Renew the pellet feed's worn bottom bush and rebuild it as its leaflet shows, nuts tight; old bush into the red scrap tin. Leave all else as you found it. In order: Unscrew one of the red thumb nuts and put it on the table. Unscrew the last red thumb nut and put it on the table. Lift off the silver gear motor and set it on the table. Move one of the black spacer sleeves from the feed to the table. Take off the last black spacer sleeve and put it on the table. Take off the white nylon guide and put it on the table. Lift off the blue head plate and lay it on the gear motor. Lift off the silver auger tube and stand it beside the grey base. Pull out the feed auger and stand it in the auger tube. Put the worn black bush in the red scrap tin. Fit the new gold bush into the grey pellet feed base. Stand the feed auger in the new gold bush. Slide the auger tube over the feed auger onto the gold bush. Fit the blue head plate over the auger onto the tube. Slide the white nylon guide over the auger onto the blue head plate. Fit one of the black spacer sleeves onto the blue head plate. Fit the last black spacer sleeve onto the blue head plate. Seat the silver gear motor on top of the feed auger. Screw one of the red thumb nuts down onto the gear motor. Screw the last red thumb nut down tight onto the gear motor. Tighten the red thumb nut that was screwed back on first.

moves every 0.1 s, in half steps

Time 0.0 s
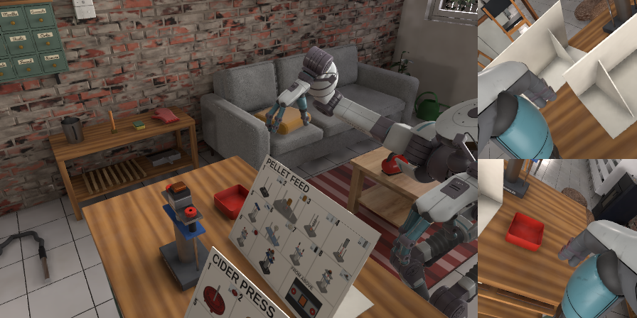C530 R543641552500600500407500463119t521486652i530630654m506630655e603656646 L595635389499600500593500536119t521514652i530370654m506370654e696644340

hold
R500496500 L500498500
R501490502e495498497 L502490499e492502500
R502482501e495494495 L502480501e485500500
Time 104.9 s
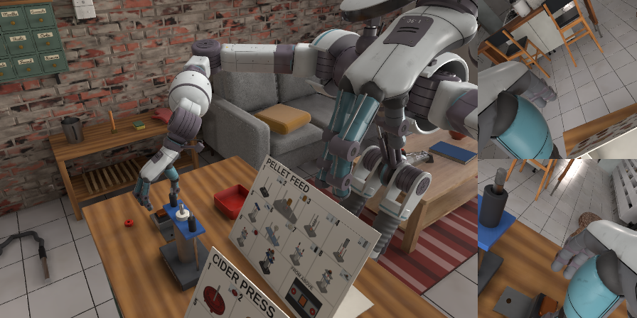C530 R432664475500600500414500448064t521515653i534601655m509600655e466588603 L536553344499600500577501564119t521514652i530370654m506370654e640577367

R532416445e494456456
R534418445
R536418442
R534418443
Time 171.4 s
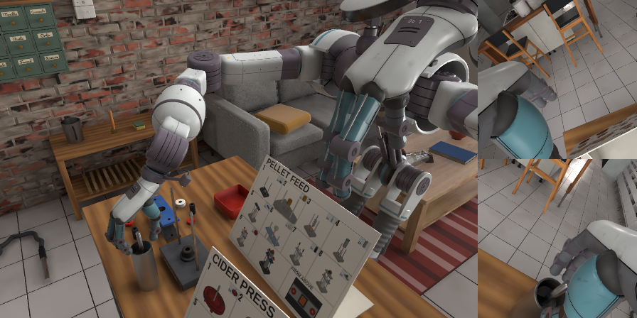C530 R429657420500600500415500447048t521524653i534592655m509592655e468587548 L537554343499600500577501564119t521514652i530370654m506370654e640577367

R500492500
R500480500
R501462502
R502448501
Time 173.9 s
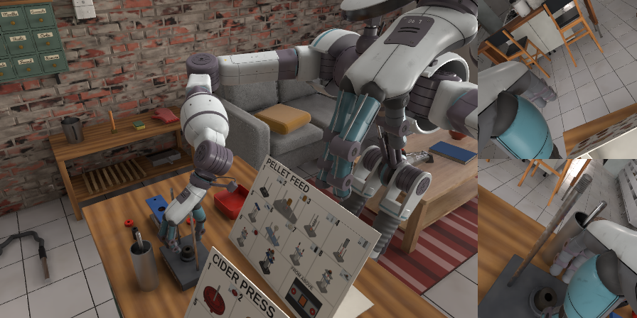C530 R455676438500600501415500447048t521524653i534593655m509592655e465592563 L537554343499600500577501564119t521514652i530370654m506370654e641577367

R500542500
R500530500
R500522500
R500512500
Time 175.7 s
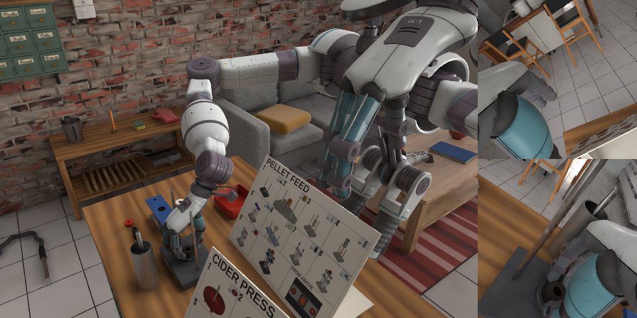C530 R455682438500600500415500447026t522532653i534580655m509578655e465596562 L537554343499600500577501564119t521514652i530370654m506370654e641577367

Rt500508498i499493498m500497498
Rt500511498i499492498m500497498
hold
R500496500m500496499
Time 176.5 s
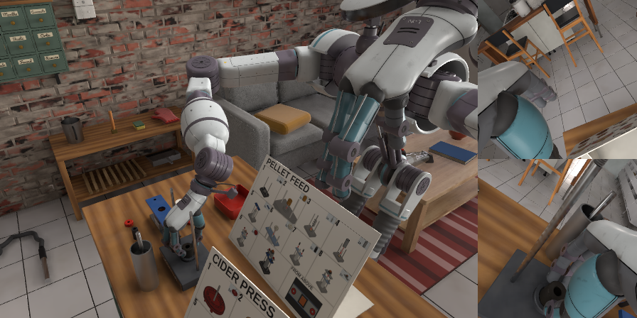C530 R455679437500600500415500447024t521534653i534578655m509578654e465595562 L536554343499600500577501564119t521514652i530370654m506370654e641577367

R500480500t502510498
Rt502512497i499493498m500496498
R500494500t502513497i499492498m500495498
Rt502514497
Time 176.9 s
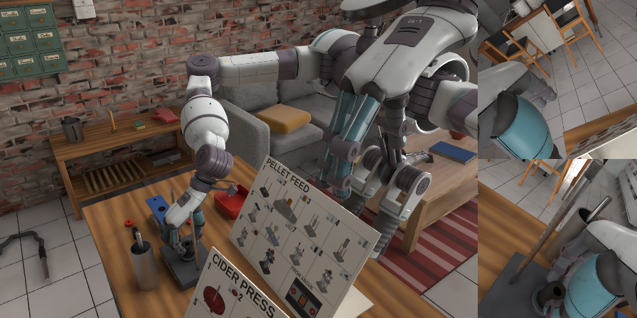C530 R455678437500600500415500447023t521534653i534578655m509578654e465593563 L537554343499600500577501564119t521514652i530370654m506370654e641577367

hold
Rt502513497
R503496503
R508492506
R516484514500498500500
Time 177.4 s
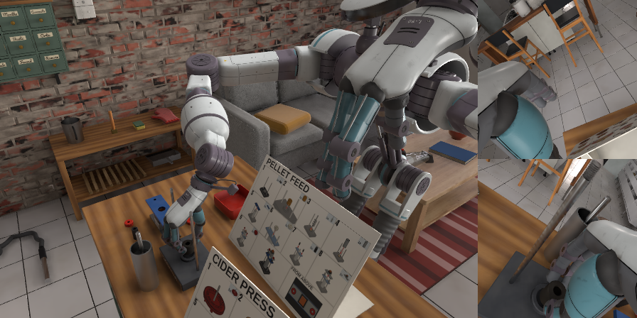C530 R456677438500600500415500447023t521534653i535578655m509578654e465593563 L536554343499600500577501564119t521514652i530370654m506370654e641577367

R527476524500496500500
R541466534500496500500
R550456546500496500500
R554450558500492500500
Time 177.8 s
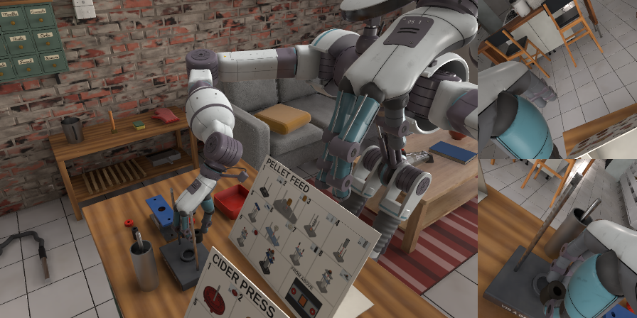C530 R464671445499600500416499445023t521534653i535578655m509578654e464589570 L536554343499600500577501564119t521514652i530370654m506370654e641577367

R548448570499488498500
R542452582501484498500e501464587
R530456593502478499500e506464604
R526462599502474499500e512472617
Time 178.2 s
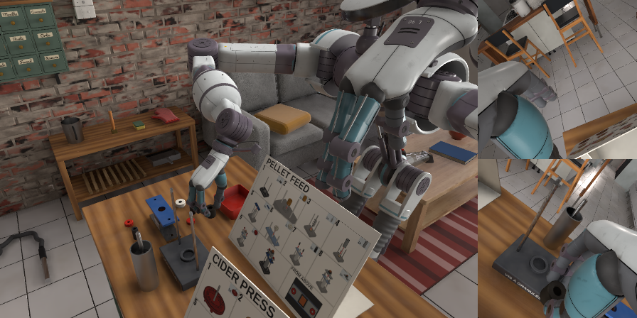C530 R473661461499600500423499436023t521534653i535578655m509578654e464583588 L537554343499600500577501564119t521514652i530370654m506370654e641577367

R525470603501474498500e520482623
R531480603501474498500e526488622
R539490603501476498500e531494618
R546504599501478498500e535506609
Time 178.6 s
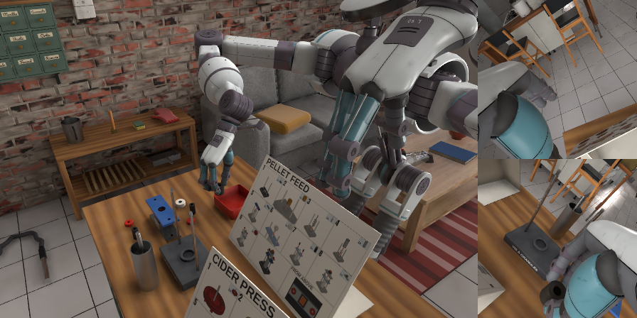C530 R479657482499600500436499423023t521534653i535578655m509578654e469580613 L536554344499600500577501564119t521514652i530370654m506370654e640577367

R549506594502478499500e538510606
R546518585502480499500e538514591
R540530570501482498500e534518578
R529536550501486498500e526516555
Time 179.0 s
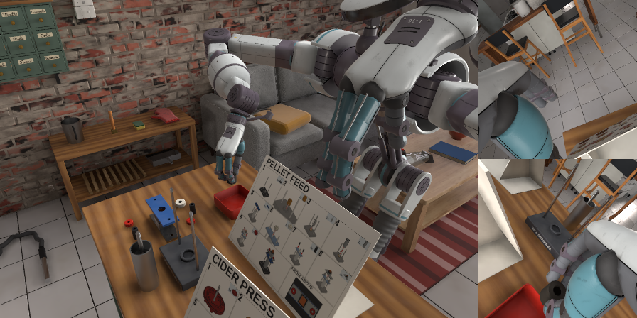C530 R489660499499600500448499415023t521534653i535578655m509578654e477583633 L537553344499600500577501564119t521514652i530370654m506370654e641577367

R520544534t503513497i498491497
R512548520
R507550509
R501544504
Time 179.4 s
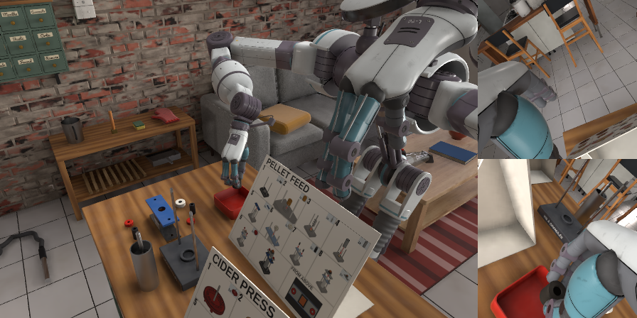C530 R492670504500600500450500413023t522534653i534578655m509577654e479588637 L537554343499600500577501564119t521514652i530370654m506370654e641577367

R501530502
R501516502
R502504499
hold
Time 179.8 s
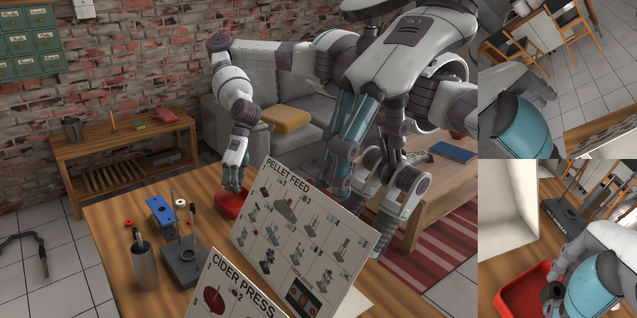C530 R492674505500600500450500413023t522534653i534578655m509577654e479591637 L536554343499600500577501564119t521514652i530370654m506370654e640577367

hold
R500500500
R498502501
R494506502498498501500
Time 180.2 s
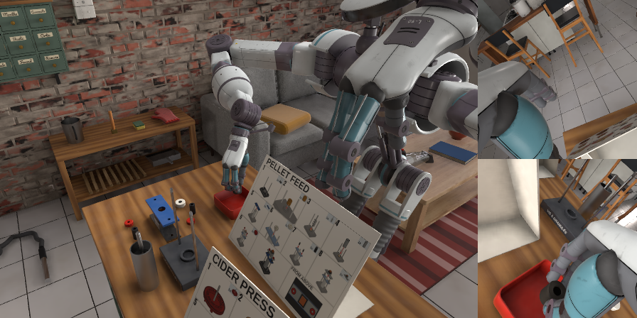C530 R492675505500600500450500413023t522534653i534578655m509577654e479591636 L537554343499600500577501564119t521514652i530370654m506370654e641577367

R495516504
R497530503
R500538500e496514493
R499540498
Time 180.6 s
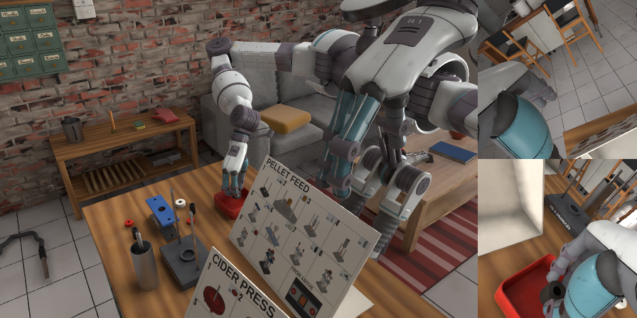C530 R491681505500600500451500413023t522534653i534578655m509577654e479594637 L537554344499600500577501564119t521514652i530370654m506370654e641577367

R500534500
R500526500
R500520500
R500518500
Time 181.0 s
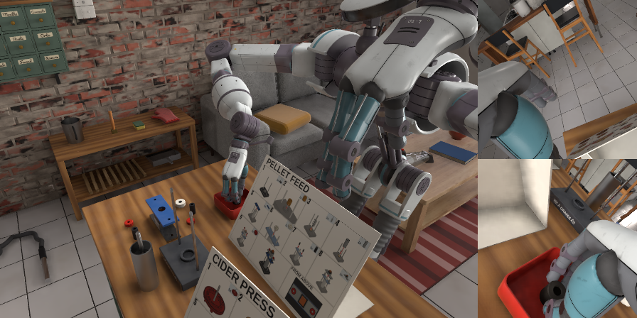C530 R491687505500600500451500413023t522534653i534578655m509577654e478597635 L537554343499600500577501564119t521514652i530370654m506370654e640577367

R500516500
R500514500
R500510500
hold
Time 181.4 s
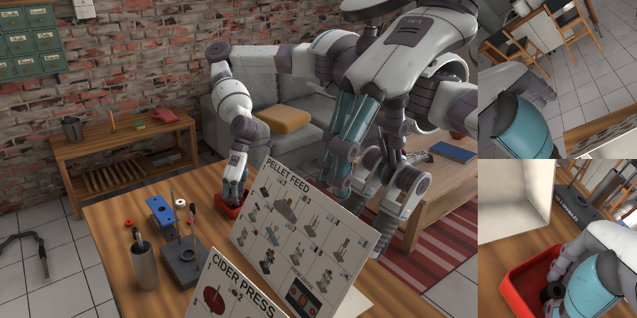C530 R491690505500600500451500413023t522534653i534578655m509577654e478599635 L536554343499600500577501564119t521514652i530370654m506370654e640577367

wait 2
Rt501507499i499496499m500498499
Rt500501500i500499500m500499500
Rt500499500i500501500m500501500
hold
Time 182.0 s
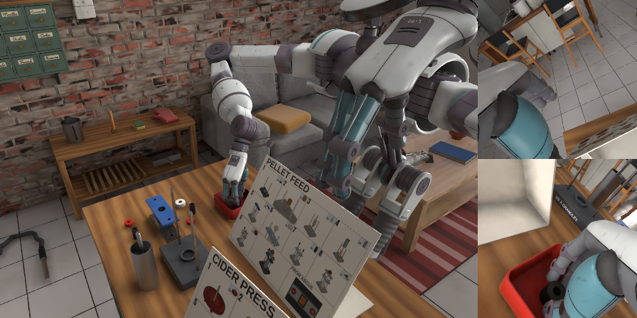C530 R491689505500600500451500413026t522532653i535579655m509578655e478599635 L537554343499600500577501564119t521514652i530370654m506370654e640577367

Rt500499500i500501500m500501500
Ri500501500m500501500
Rt500495500i500505500m500506500
Rt500493500i499510500m500511500
Ri499508500m500509500
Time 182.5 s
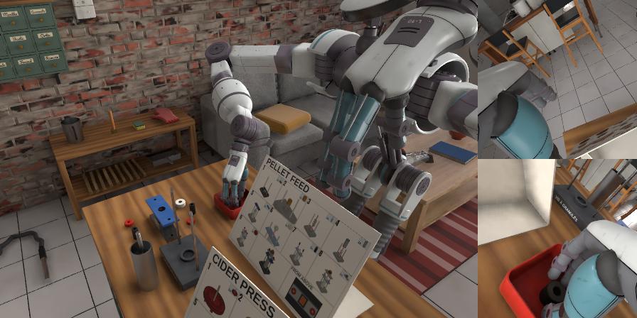C530 R491689505500600500451500413040t522527653i534587655m509587655e478599635 L537554343499600500577501564119t521514652i530370654m506370654e640577367

Rt500498500m500504500
Rt500501500
hold
R500496500
R500488500
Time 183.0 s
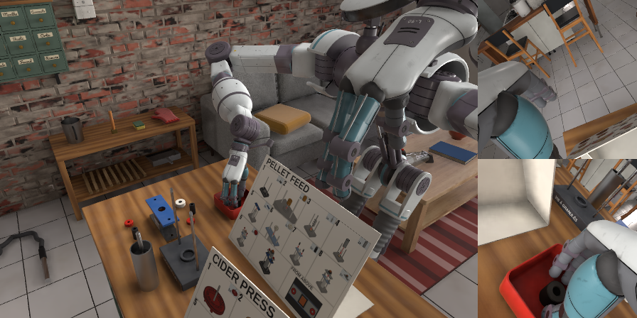C530 R491689505500600500451500413042t522527653i534589655m509589655e478599635 L537554343499600500577501564119t521514652i530370654m506370654e640577367

R500474500
R500458500
R499440498e502464506
R498426494e501454502
